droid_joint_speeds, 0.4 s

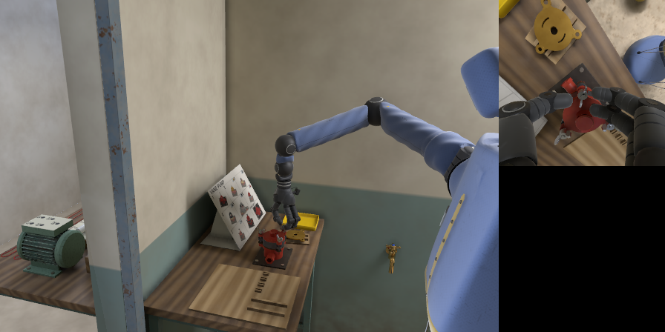R joints 110 57 -122 105 -73 9 -7, 713 -437 129, -4 3 -100, -80 60 5, 28, tips 0 -26 159, 15 24 160, -15 24 160. Torso joints 735. Base. Camera 295 1044 882, 35 -89 -30, -93 -37 1

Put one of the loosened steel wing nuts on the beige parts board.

[-0.07, -0.01, 0.00, -0.02, 0.05, -0.04, 0.00, 0.82, 0.000, 0.000, 0.000, 0.000, 0.000, 0.000, 0.000, 0.000, 0.000, 0.000, 0.000, 0.000, 0.000]
